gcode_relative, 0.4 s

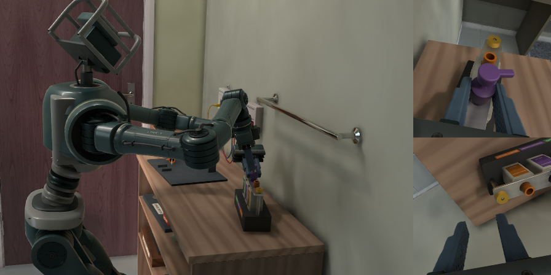R 507 -198 245, 32 2 -95, 26 96 11, 36. L 582 -40 157, -9 -86 -50, -100 10 0, 27. Base. Camera -46 -1569 689, 28 93 -24, 96 -27 5

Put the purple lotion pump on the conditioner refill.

T2 G91 G1 X-0.2 Y-0.1 Z-0.7 A0.0 B0.0 C0.0 S40.5
